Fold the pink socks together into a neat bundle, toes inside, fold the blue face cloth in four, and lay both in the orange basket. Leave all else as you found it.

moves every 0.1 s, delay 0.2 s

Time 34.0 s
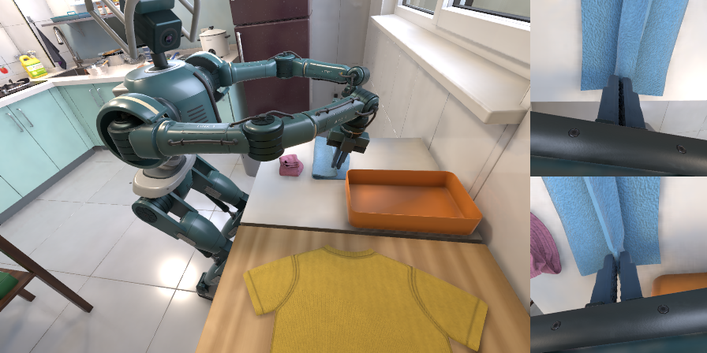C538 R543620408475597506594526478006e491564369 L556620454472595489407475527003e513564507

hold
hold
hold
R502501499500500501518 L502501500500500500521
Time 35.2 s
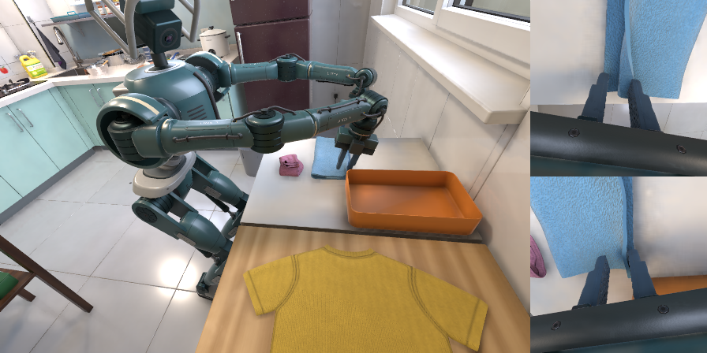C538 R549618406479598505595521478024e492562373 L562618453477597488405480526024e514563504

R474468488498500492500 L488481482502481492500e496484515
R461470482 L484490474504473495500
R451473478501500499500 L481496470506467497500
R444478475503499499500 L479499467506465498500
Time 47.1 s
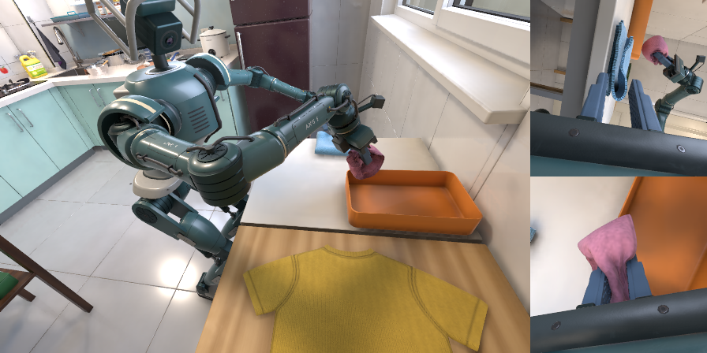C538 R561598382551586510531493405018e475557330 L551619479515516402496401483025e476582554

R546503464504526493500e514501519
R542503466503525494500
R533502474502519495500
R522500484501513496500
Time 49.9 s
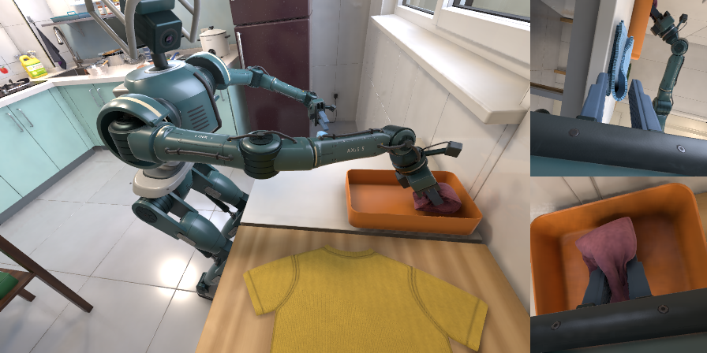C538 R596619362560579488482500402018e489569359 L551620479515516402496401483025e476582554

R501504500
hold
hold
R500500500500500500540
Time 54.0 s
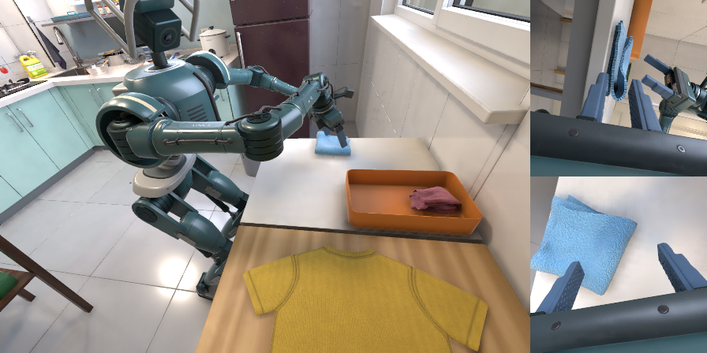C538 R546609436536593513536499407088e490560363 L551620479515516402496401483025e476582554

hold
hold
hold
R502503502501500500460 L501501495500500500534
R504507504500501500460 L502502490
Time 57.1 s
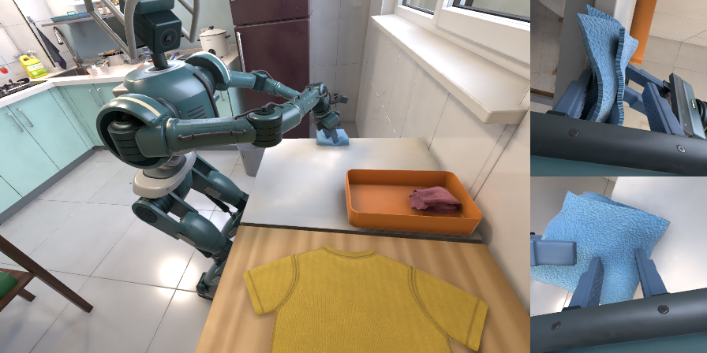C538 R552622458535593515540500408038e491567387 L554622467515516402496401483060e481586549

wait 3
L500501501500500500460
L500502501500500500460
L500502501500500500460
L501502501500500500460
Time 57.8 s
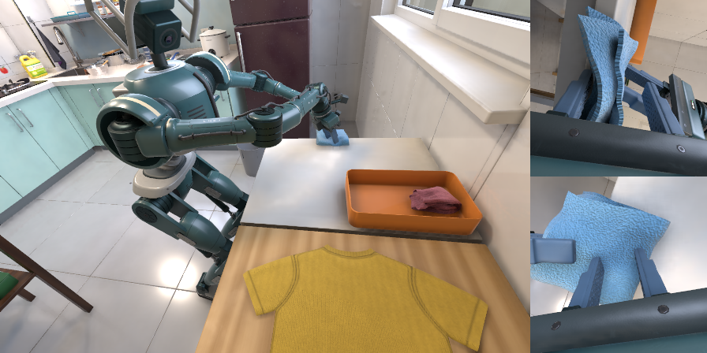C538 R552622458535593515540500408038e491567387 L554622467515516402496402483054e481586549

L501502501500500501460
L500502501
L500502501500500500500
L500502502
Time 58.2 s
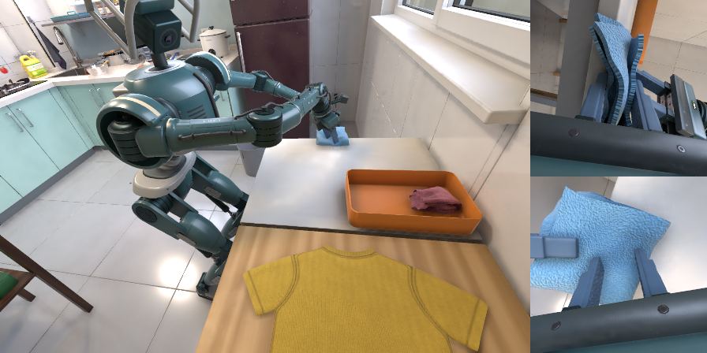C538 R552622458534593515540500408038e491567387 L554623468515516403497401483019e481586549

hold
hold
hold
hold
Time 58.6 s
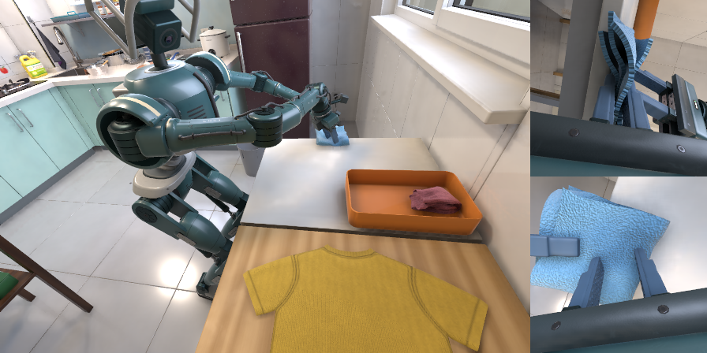C538 R552622458534593515540500408038e491567387 L554623468515516403496402483010e481587549

hold
R499495500 L501500500
R497485498
R492474493 L500497499
R488465486 L499493497501500500500
R483466474 L498485494504500499500
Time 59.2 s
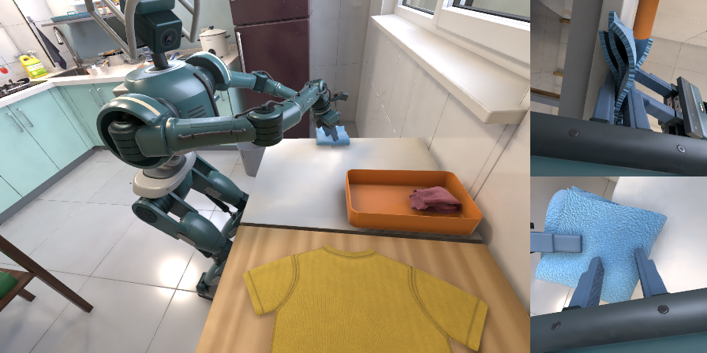C538 R550616457534593515540500408038e492564384 L554623468515516402497401483009e481586549

R479473464e497483455 L498477490506500499500e499492505
R476478456 L497469483508500499500e504476506
R475480453500500501500 L497465477510500498500e508471504
R474481451500501501500 L500466470511500497500
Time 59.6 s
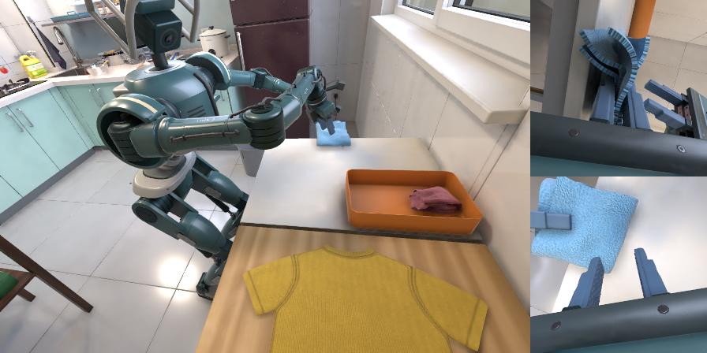C538 R543604443535592515540500408038e491557366 L553614464515523404495403476009e481581551

R474482451500502502500 L501471463512500498500
R473484451499504503500 L503474457512499498500
R471486450499508504500 L504476453512499497500
R470489450499511505500e475492460 L505478451512499497500
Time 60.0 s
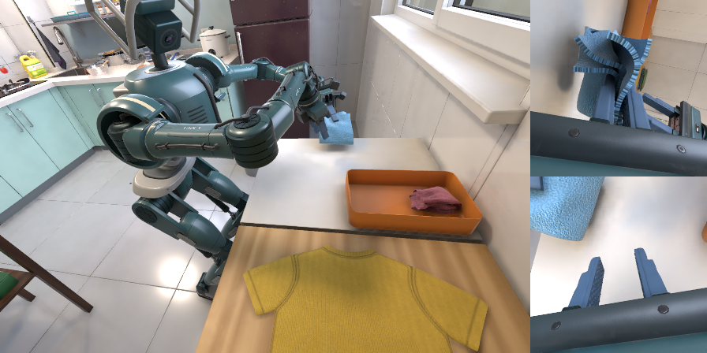C538 R532596422534593514537500407038e484554345 L554600449517538409492409460009e488571548

R471490449500513506500e472493461 L506478451512499498500
R470490449500513506500e470493464 L506481450511499498500
R470491449499514506500 L506486449510500498500
R470490449499514507500 L505492447508500498500
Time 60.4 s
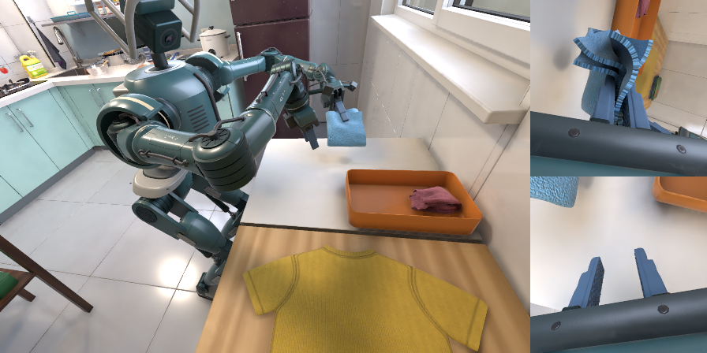C538 R521592401529595508521502402038e473551329 L557591428518551416490416446009e501560535

R470490449499514507500 L506497447507499499500e520477450
R470490449499514506500 L506499446507499499500
R470491450499514506500 L506499445507500498500
R471491451500513506500 L505500446507500498500
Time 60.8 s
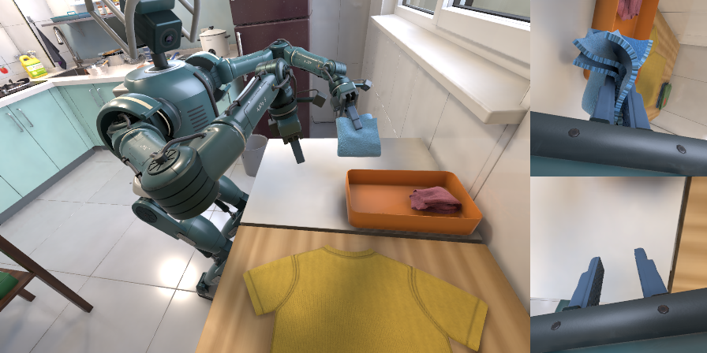C538 R509588379522597502501502400038e458550315 L560589405519559422488422438009e511551513

R472491453500512506500 L506500445507500498500
R478493463500510505500 L505501446507500498500
R485495476499507504500 L503503447507500498500
R493498488 L500506453508499498500
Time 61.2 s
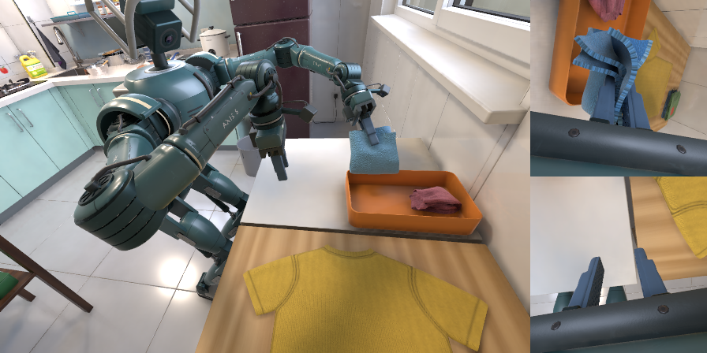C538 R498584360515599499484501401038e443551306 L562589382520566428486429431009e514548487

L497509459508499498500
L496509470506500499500
L496507481505500499500
L498503491
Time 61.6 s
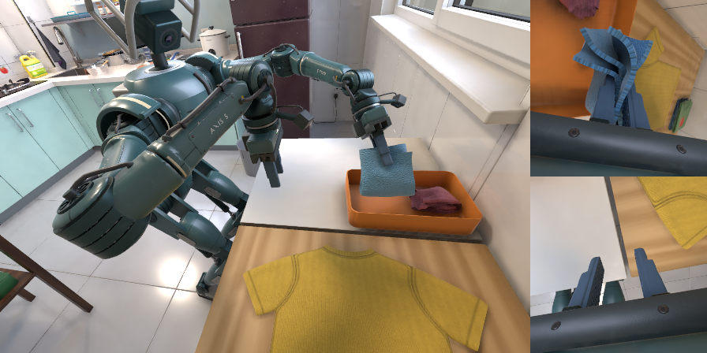C538 R496583357513599497481500402038e440551306 L562592364522573435485437424009e510550464

hold
hold
hold
hold
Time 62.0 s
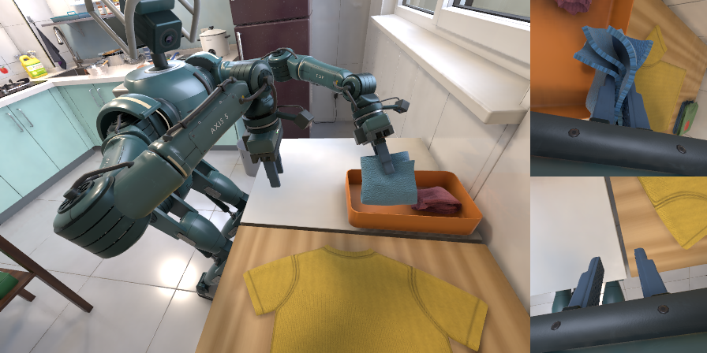C538 R496584357513599497481500402038e440551306 L561593362523574437485438423009e508550461

hold
hold
hold
hold
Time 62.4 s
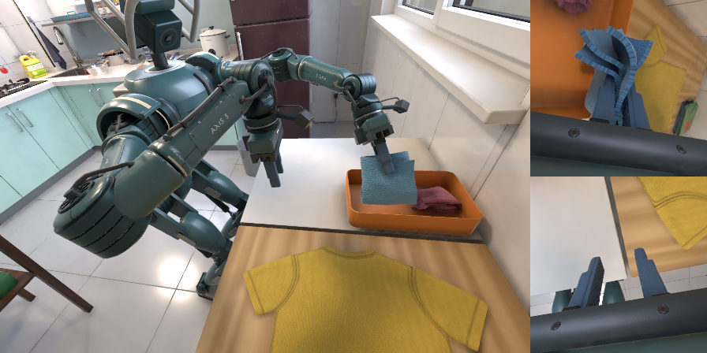C538 R496583357513599497481500402038e440551306 L561593362523574437485438423009e508550461

hold
hold
hold
hold
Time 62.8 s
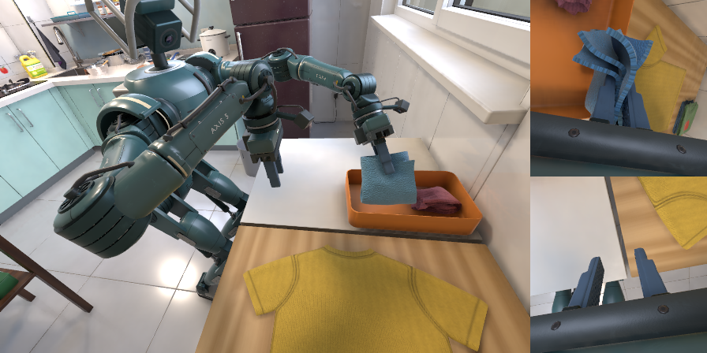C538 R496584357513599497481500402038e440551306 L561593362523574437485438423009e508550461

hold
hold
L500506500
L499513499501501500500
L499523498502501500500
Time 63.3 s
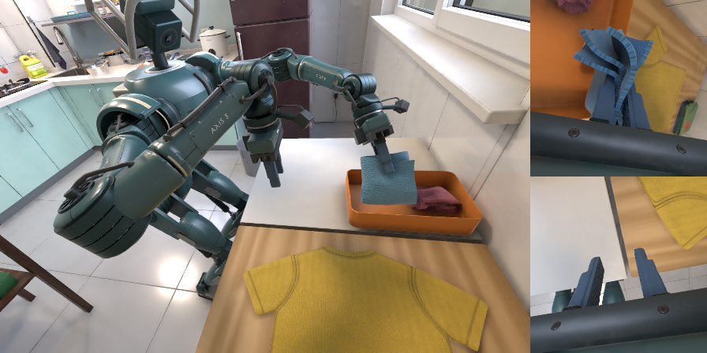C538 R496583357513599497481500402038e440551306 L561593362523574437485438423009e508550461

L499529498503501499500
L499534501505501498500
L500534504508501498500
L501530508510501498500
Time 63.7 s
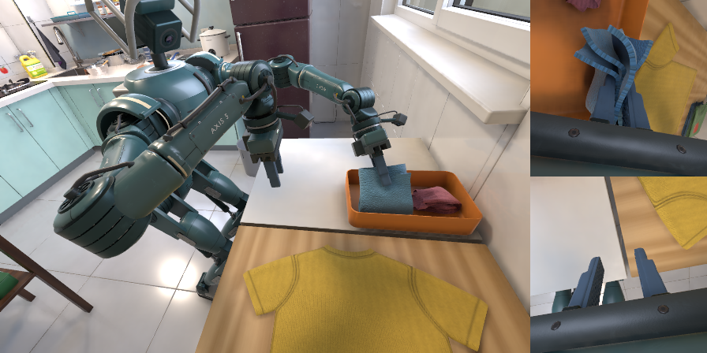C538 R496584357513599497481500402038e440551306 L561605362522576439483441421009e508556458

L502526511511500498500
L503522513509500498500
L504518514508500498500
L503512511
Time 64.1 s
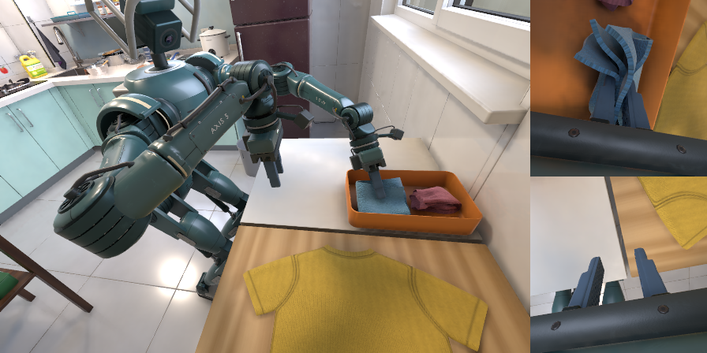C538 R496583357513599497481500402038e440551306 L562616366524583449482452414009e506560455

L501508507504500499500
L501505505
hold
L502503503
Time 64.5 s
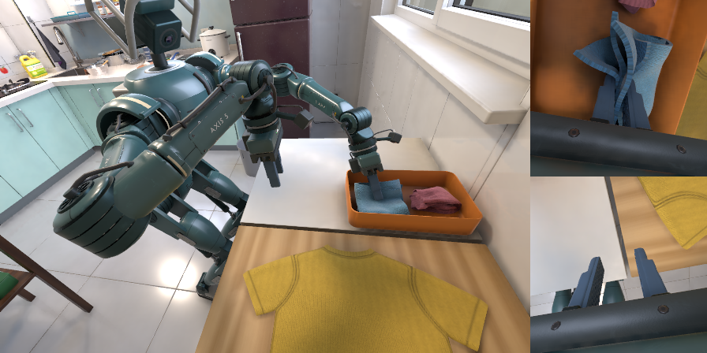C538 R496583357513599497481500402038e440551306 L562619368525585453481456412010e507560456

hold
L502503502502500500532
hold
hold
R500499500
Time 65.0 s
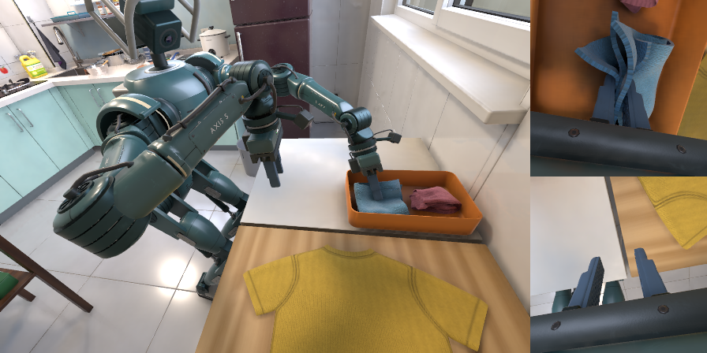C538 R496584357513599497481500402038e440551306 L563620369524585454481457412021e507561455

hold
hold
hold
hold
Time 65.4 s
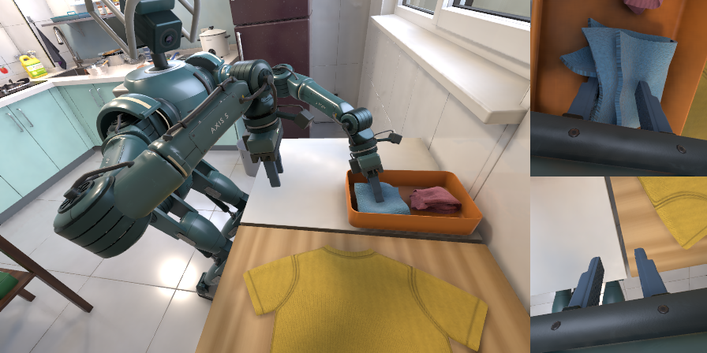C538 R496583357513599497481500402038e441551306 L563620369525585454481458411042e506561455

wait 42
L500499501
L499496503
L498491506
L497485510
L495480514
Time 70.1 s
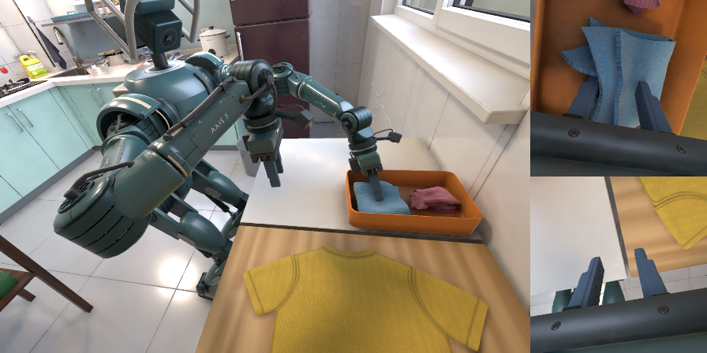C538 R496583357513599497481500402038e441551306 L562618370525585454481458411042e508559457

L494474517
L492469519500500500500
L490462522502501501500
L489458525504501502500
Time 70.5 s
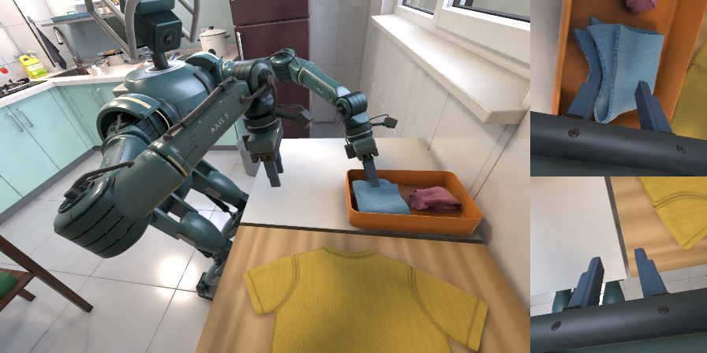C538 R496583357513599497481500402038e441551306 L559608377525585454481458411042e511549468

L489454527506502503500
L488455528508503504500e495469515
Re498498499 L490463523508503504500
L493474516506502503500
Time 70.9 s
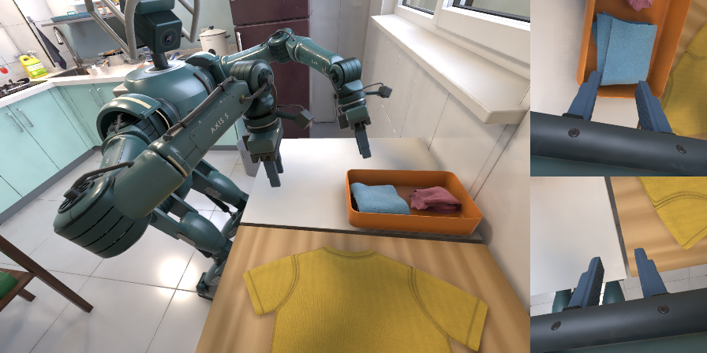C538 R496583357513599497481500402038e440551306 L554590388521590461480464409042e510536477

L497487508503501502500
hold
hold
hold
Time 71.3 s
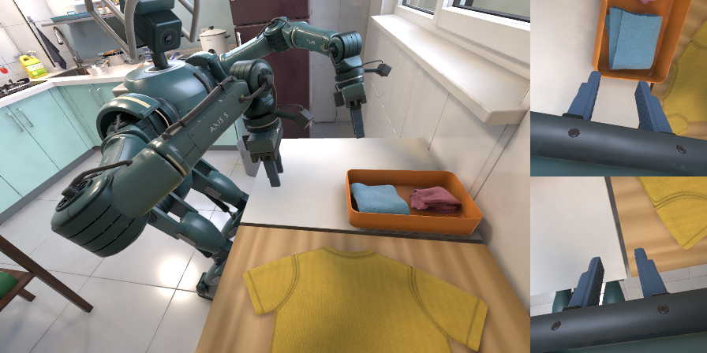C538 R496583357513599497481500402038e440551306 L553583392517592465479469407042e509531479

hold
hold
hold
hold
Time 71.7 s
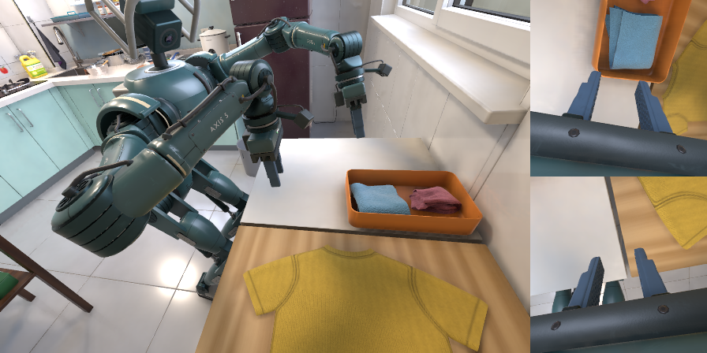C538 R496583357513599497481500402038e440551306 L553583392517592465479469407042e509531479

hold
hold
hold
hold
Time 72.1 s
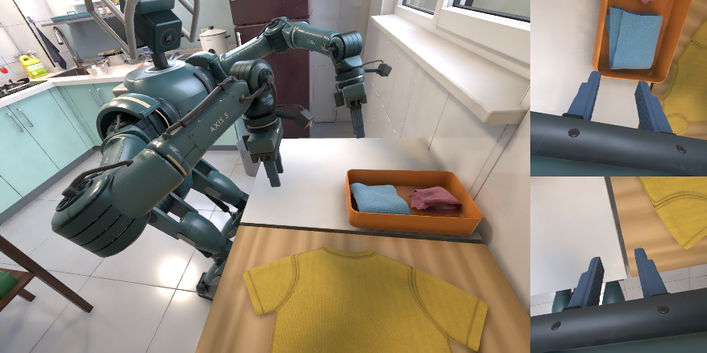C538 R496583357513599497481500402038e440551306 L553583392517592465479469407042e509531479

done
